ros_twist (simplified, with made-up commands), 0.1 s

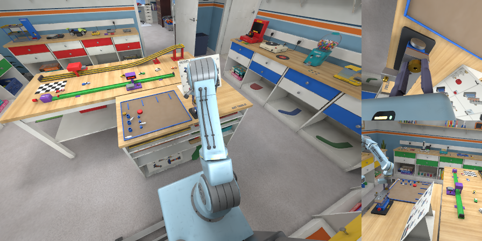R 629 -180 137, 0 0 -100, 76 65 0, 24. Base. Camera 13 157 696, 62 -24 -75, -35 -93 0

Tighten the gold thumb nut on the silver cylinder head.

twist: {linear: {x: 0.017, y: -0.026, z: 0.000}, angular: {x: 0.00, y: 0.01, z: -2.20}}
gripper: {position: 0.015}
cmd_vel: {linear: {x: 0.000, y: 0.000}, angular: {z: 0.00}}
